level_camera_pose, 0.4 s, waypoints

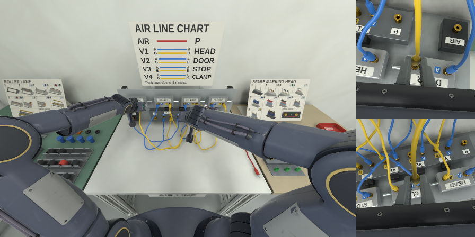R 48 412 459, -10 66 74, -99 -15 0, 14. L -221 432 562, 6 66 75, -100 9 0, 14. Base. Camera 626, 0 67 74, 100 0 0
R512603365490566574401485500014 L445608390506566575400509500014 B500500500

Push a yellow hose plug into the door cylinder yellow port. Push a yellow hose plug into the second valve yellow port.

R512603365490566574401485500000 L445608397507566575400509501000
